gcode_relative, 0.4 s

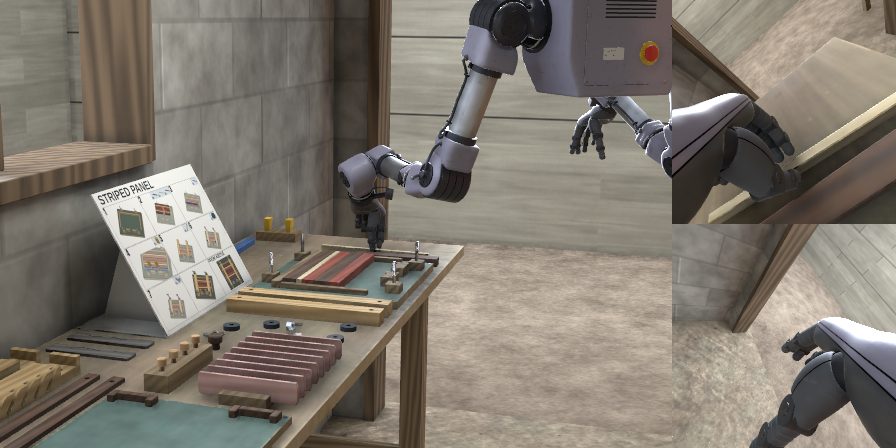R 480 -340 237, 0 0 -100, 100 0 0, 96, tips 15 -12 123, 26 105 124, 5 106 125, -16 106 122, -40 102 103. L 492 285 31, -1 0 -100, -74 67 0, 17, tips 15 -30 125, 22 -63 125, 5 -63 125, -11 -40 66, -27 -38 59. Base. Camera -1779 1347 597, 90 -38 -20, -39 -92 1

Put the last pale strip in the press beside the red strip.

T2 G91 G1 X-0.4 Y0.0 Z-8.3 A0.0 B0.0 C0.0 S17.6
